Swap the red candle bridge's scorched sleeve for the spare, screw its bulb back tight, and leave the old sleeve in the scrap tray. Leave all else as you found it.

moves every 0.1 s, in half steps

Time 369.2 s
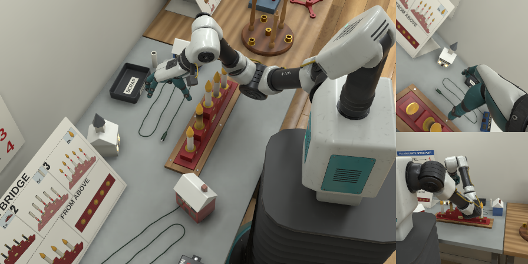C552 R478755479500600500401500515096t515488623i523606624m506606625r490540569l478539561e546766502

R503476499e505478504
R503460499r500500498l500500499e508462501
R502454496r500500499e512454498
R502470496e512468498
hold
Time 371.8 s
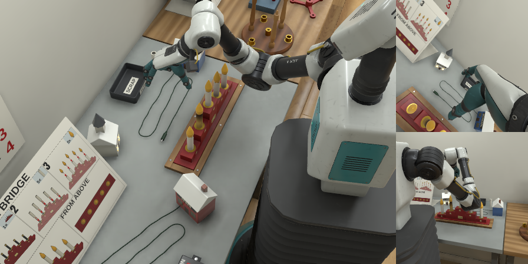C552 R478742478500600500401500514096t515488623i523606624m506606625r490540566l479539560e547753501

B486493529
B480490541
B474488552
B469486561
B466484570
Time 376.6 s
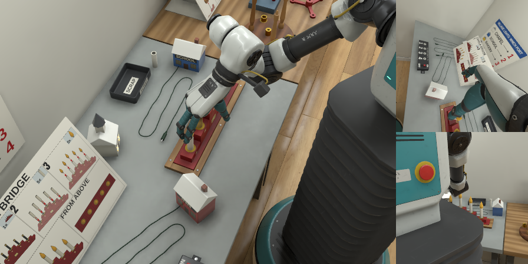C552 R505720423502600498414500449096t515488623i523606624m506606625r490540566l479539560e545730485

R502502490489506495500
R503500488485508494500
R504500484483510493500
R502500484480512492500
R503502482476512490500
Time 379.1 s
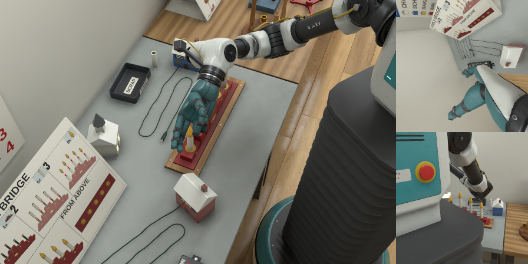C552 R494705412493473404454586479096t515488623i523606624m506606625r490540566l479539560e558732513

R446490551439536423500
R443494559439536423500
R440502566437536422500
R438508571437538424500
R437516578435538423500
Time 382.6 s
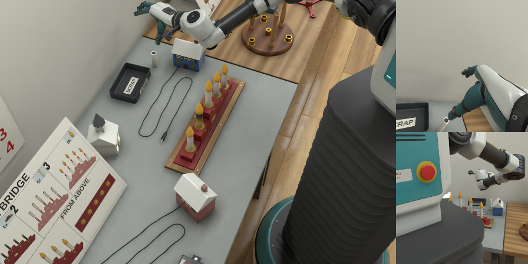C552 R457754553449582525445446564096t515488623i523606624m506606625r490540566l479539560e571706547

R511498520494514504500
R510498513497510503500
R506496507
R504498502500502500500
hold
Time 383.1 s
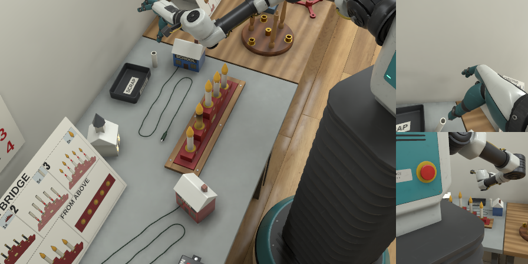C552 R459754556449582527451447569096t515488623i523606624m506606625r490540566l479539560e571706548

hold
hold
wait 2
R503492497
hold
R502492496
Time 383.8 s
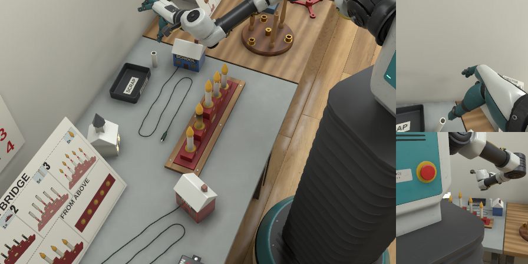C552 R459754556449582527451447569096t515488623i523606624m506606625r490540566l479539560e571705548

R502494496
hold
hold
R500496500494500489500t500506501i500491501m500493500
R497498501487500475500t500512501i500485501m500488500
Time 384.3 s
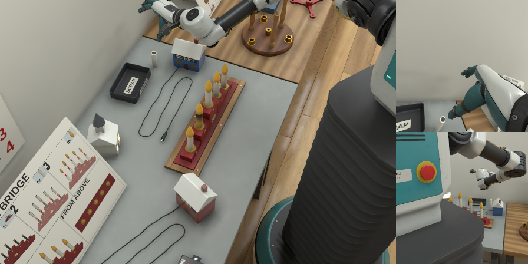C552 R459754556453585525449451571094t515492624i523599625m506602625r490540566l479539560e570703548

R493502501478500458500t500513501i500487500m500488500
R492510503473502450500t500513500i501489500m500488500
R492522503473502450500t500513500i501488500m500488500
R495538502474500452500t500513500i500488500m500488500
R496554498478498458500t500512500i500490500m500488500
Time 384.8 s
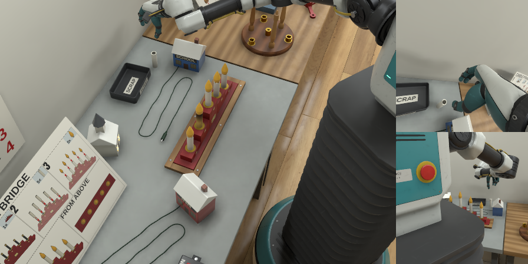C552 R458760557489599506438489577052t515513624i524579625m506582625r490540566l479539560e563706542

R497566497485498470500t500503500i500495500m500495500
R500576494492498482500t500502500i500497500m500495500
R504570495t500503500m500497500
R503554497501500498500i500498500r500500499l500500499
R504532500t500501500i499500500r500500499l501500500
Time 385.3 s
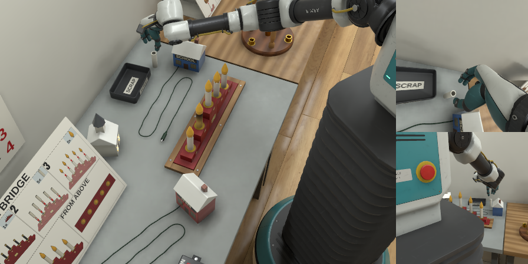C552 R458777556500600500436501577041t515518624i524574625m506575625r490540566l479539559e556719527

R504518500t500501500i500501500r499500500
Ri500501500r500500501
hold
hold
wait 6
R504512500
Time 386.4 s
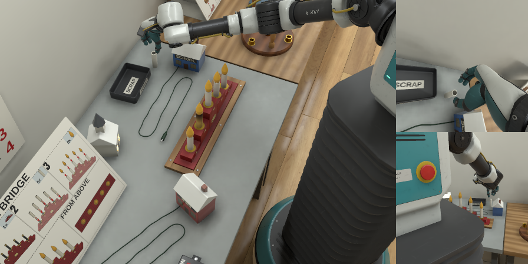C552 R458778556500600500436500577041t515519624i524575625m506575625r490540567l479539560e555721526

R504530500
R504544500
R503544499t500505500i500495500m500495500
R502534496500498500500
R503520497500494500500t500505500i500495500m500495500
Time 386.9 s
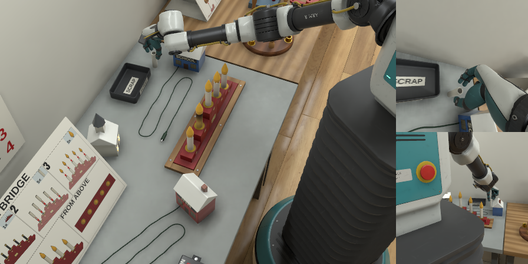C552 R459788556501600500436501577034t515522624i524571625m506571625r490540567l479539560e553723519

R503506497t500504500i500495500m500495500
Rt500504500i500495500m500495500
R503496497500502500500t500504500i500495500m500495500
Rt500505500i500495500m500495500
Rt500505500i500495500m500495500
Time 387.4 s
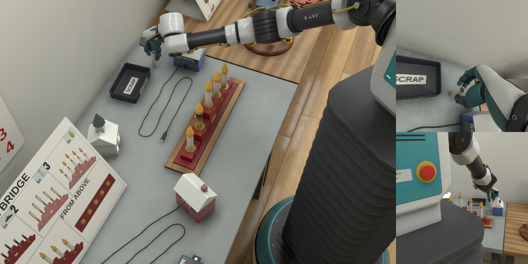C552 R459789556501600500435501576020t515528625i524564625m506564625r490540567l479539560e552724519

R503496499502502501500t500505500i500495500m500495500
Rt500505500i500495500m500495500
R503494497499504502500t499500500m500497500
R505496498t500507498i499497499m500497499r500500499l500500499
Rt501515495i499495498m500495497r500500497l500500497
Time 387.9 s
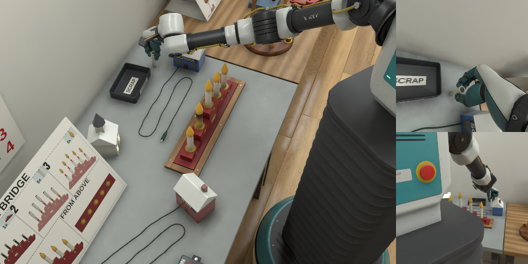C552 R458789556500600500437500577013t515530625i524559626m506559626r490540566l479539560e552724518

Rt502520493i499493497m500493496
Rt502518494r500500497l501500497
Rt502518494i498491497m499491496r500500497
R503482499r500500497l501500498
R503460499r500500497l500500498
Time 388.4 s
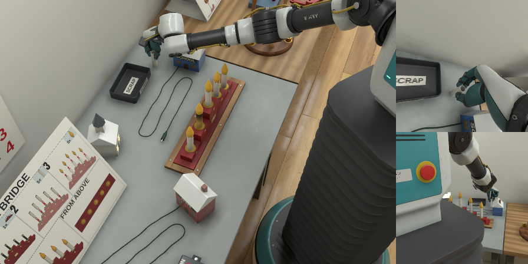C552 R459789556500600499437500577011t515533624i524559626m506559625r490540562l479539556e553724519

R503432499
R505408498r500500497l500500498
R503404493500498500500
R502416484501496498500
R501444461501490498500i498490496r499501499l500501499
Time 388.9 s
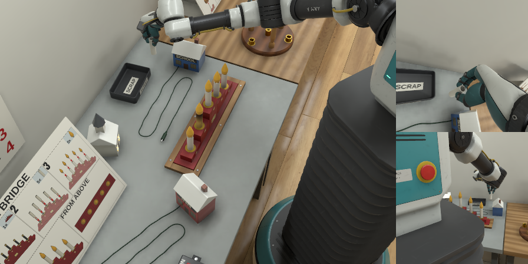C552 R458771555500600500436500577011t516533624i524559626m505559625r491540558l479539553e557717530

R498468432499482497500
R498486406498474499500
R499494389498470499500t501517494r500501499l500501499
R503494384499468502500
R506492381499468502500
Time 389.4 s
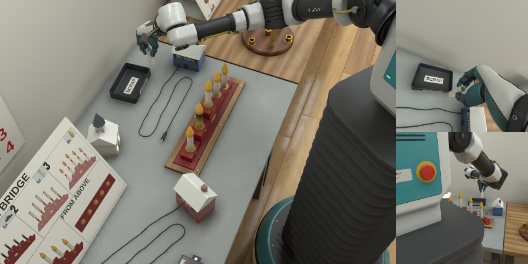C552 R458767534500600500422500562011t515533624i523559625m505559625r490541557l478541551e559720530

R512488384498468504500i499491497r500502499l500501499
R515484387498470504500
R519480387498470506500
R523476388498470506500
R527472390497470507500
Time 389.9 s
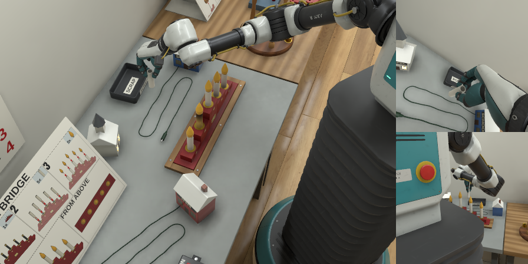C552 R462764507496600499409497541010t515533624i524559625m505559625r490543556l478542551e562727525

R532466392497470507500
R537460396496472509500
R541454398497472512500
R545450402497472512500
R548446405496472514500
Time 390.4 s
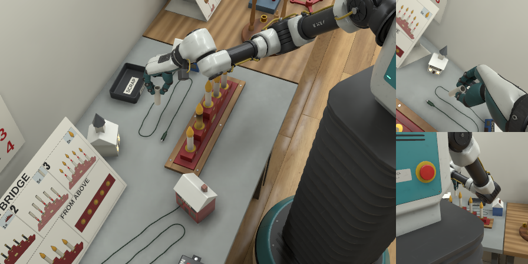C552 R470755482489599495402490518010t515533624i524559625m505559625r490543556l478542551e566734519

R552442411495474513500
R556438417494476515500
R562434424493478517500
R565428432495478517500
R561432443493480517500
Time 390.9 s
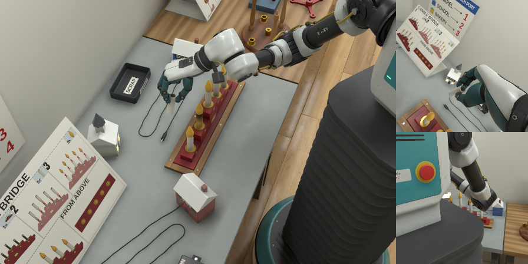C552 R483740464477597488403477500010t515533624i524559625m505559625r490543556l478542551e572741513

R552442454495484513500
R537460468496490509500
R524472478498494506500
R512484488498496504500
R506492492
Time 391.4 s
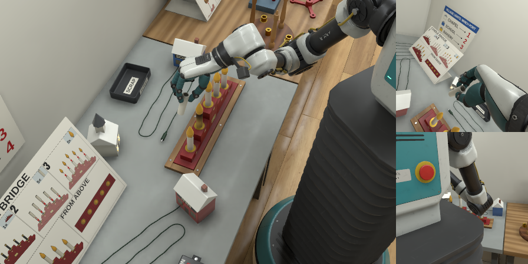C552 R491731457471594482405469492010t515533624i524559625m505559625r490543556l478542551e575744508

hold
hold
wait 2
Ri498490496
R500500496
hold
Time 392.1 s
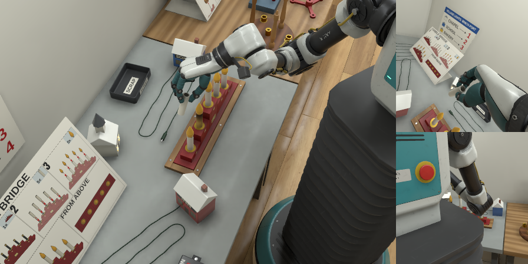C552 R491731456471594482405469492010t515533624i524559625m505559625r490543556l478542551e575744508

hold
hold
hold
B501503495
B504509486
B507516475
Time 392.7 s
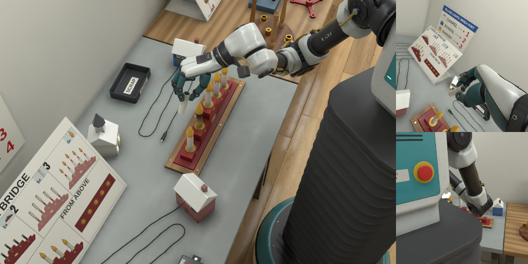C552 R492731458471594483405469495010t515533624i524558625m505559625r490543556l478542551e577745507

B510522465
B513528456
B516534447
B518539439
B520542433
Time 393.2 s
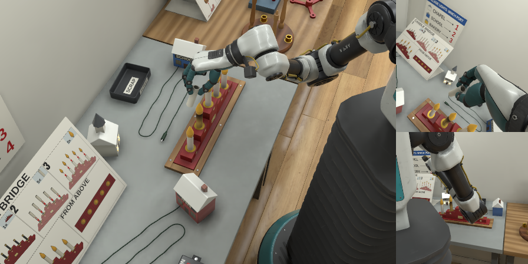C552 R499731464468594488406469512010t515533624i524558625m505559625r490543556l478542551e589745497

B523546426
B525548422
B525550419
B526551417
R497498497 B526552416
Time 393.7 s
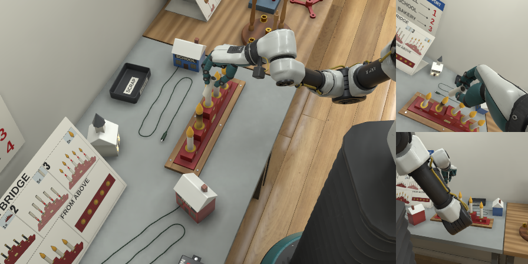C552 R511731472466594498413469539010t515533624i524558625m505559625r490543556l478542551e607745479

B526552417
B525551419
B524548423
B523545427
B520541434
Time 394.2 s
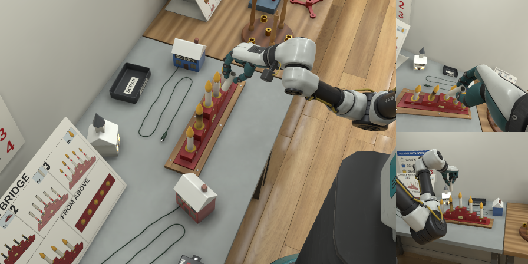C552 R524731476467594508427469561010t515533624i524558625m505559625r490543556l478542551e619744456

B518537442
B515532449
B512526457
B509520467
B507515477
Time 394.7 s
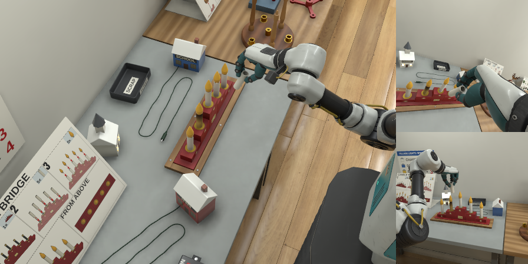C552 R532731477469594513438469572010t515533624i524558625m505559625r490543556l478542551e623744440

B503508489
hold
hold
hold
Rt503517495i497490497m501491496
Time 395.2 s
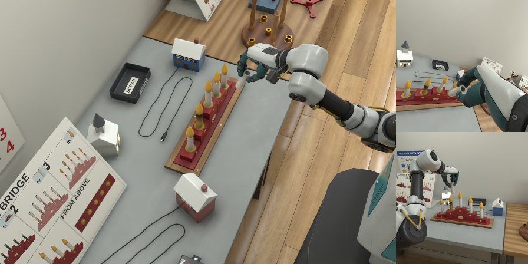C552 R533731477469594513439469573010t515533624i524558625m505559625r490543556l478542551e623744438

hold
hold
hold
hold
hold
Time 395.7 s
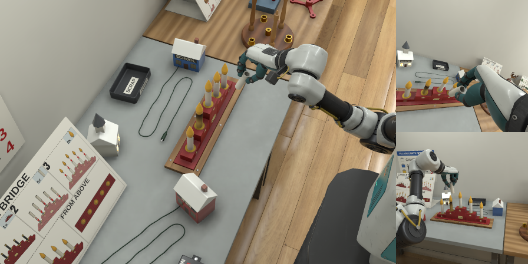C552 R533731477469594514439469573011t516532625i523559626m507558625r490543556l478542551e623745437

Rt501518494m499493497
hold
R496498494501498498500
R492498484502490494500
R485500470503480488500
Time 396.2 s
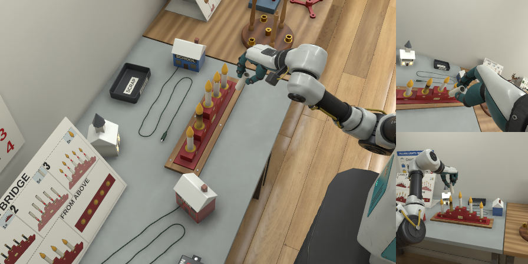C552 R532731475470595513436470570011t516532625i523559626m506558625r490543556l478542551e621745437

R474512452501466481500
R468526441500456474500
R468550441498454473500
R472570447496460474500
R479592461494470478500t500518494
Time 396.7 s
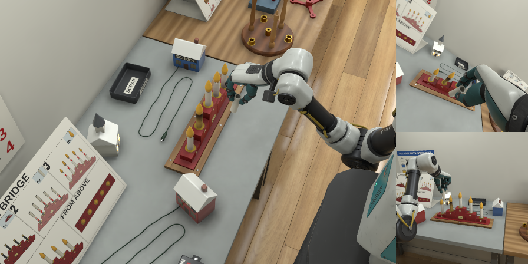C552 R526743463487599505412486546011t516532625i523559626m506558625r490543556l478542551e609750426

R485604474492480482500
R493612486494490484500
R496616494495496487500
R499614497
R499610497499500497500
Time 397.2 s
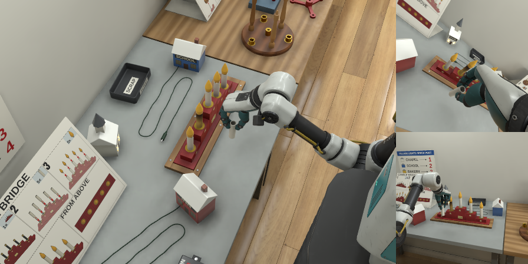C552 R525770461497600500408497540011t515532625i523559626m506558625r490543556l478542551e611753416

R502602496
R501590498500500500500
R501566498
R499544497
R499526497
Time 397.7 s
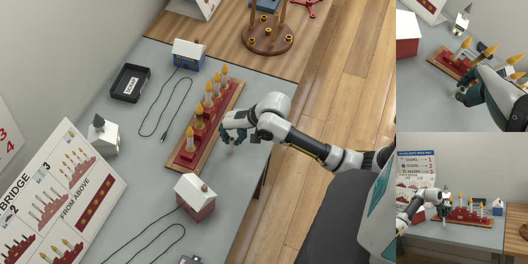C552 R525788460497600499408498540011t515532625i523559626m506558625r490543556l478542551e616754411

R498514499t500514496i499493498m500494498
R498508499t500505499i500498499m500498499
Rt500499500i500501500m500501500
Rt500497500i500503500m500503500
Rt500495500i500505500m500505500
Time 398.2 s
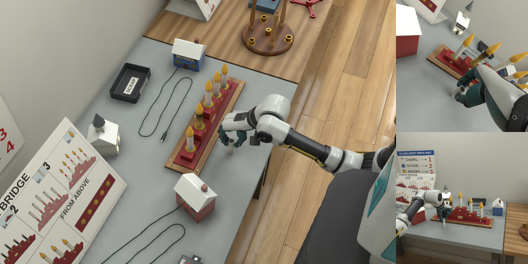C552 R525789460497600500408498540016t515530625i523561626m506561626r490543556l478542551e616754411

Rt500487499i500513499m500515499r500498504l500498504
Rt500491500i500512500m500512500r500499504l500499503
R501496498i500507500m500507500r500498507l501498506
Rl500500503
Rt500501500r500499505l500500503
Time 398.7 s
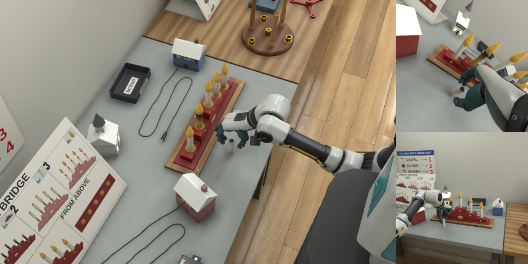C552 R525789460497600500408498540038t515520625i523573625m506573625r490540563l478540556e616754411

Rr500500502l500500502
Rr500500502l501499503
Ri501500500l500500501
R500498500l500499501
hold
hold
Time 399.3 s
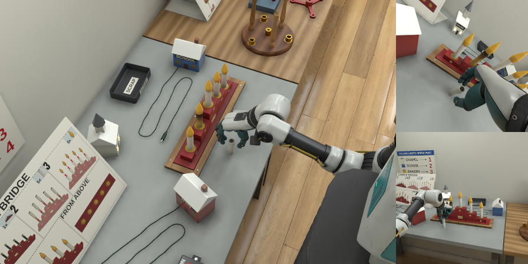C552 R526789461497600500408498540037t515521625i524573625m506573625r490540566l478539559e616754411

Rl501500500
hold
R501486498t500504500i499498500m500498500
R501466498t501509498i499496499m500496499r500500498l500500499
R499446497500508500500t500504500i500498500m500498500r499500500l500500501
R499434497500522500500t500498500l500500501
R499428497498538499500r500500501
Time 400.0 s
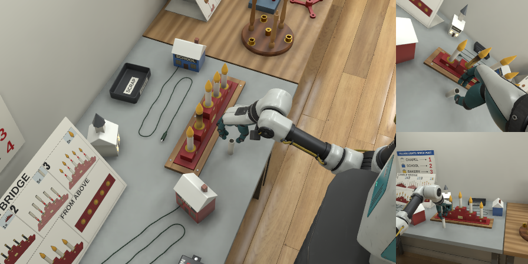C552 R526781461497600500411497545030t515526624i524570625m506571625r490540566l479539560e614754411

R499422497498548499500
R499418497498552499500
R499416497498554499500
R498416499499556497500
R496416498499558497500
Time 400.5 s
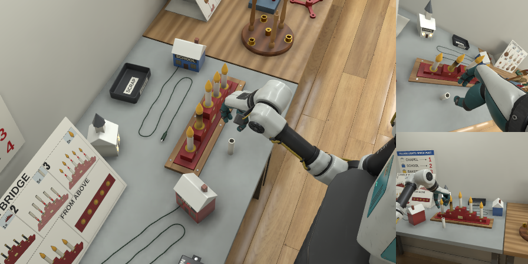C552 R526763461497600499437499578033t515523624i524570625m506571625r490540566l479539560e599753402

R490424504499560497500
R478438510499564497500
R464458518499566497500
R451476523499566497500
R444488531499566497500
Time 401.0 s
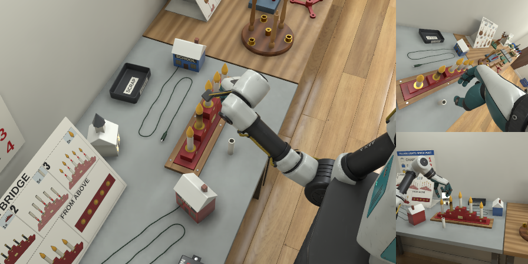C552 R520750464498600499484500599033t515523624i524570625m506571625r490540566l479539560e578746401

R441494532501566498500
R441496532501564498500
R441496532501564498500
R445498529501562498500
R450500527501560498500
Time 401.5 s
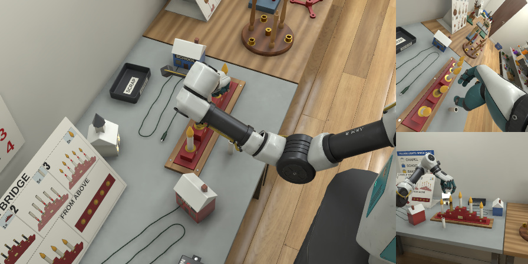C552 R505750472500600500537500593033t515523624i524570625m506571625r490540566l479539560e560731410

R464508518500552500500
R481516509500542500500
R495522502500530500500
R501518498500518500500
R501510498500510500500
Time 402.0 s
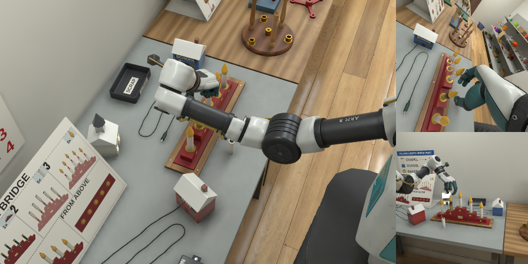C552 R500754475501600500564500577033t515523624i524570625m506571625r490540566l479539560e552721416

hold
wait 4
R502496496
hold
R502496494
hold
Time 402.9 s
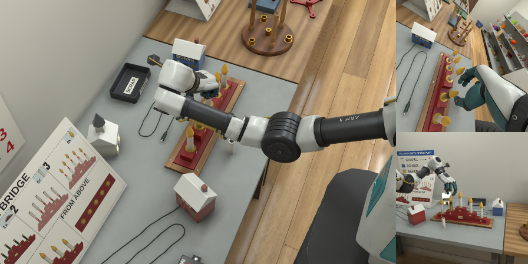C552 R500755475501600500566500575033t515523624i524570625m506571625r490540566l479539560e552720416

hold
hold
R502512494
R502528490
R502542490
R502542494t500505500i500495500m500495500
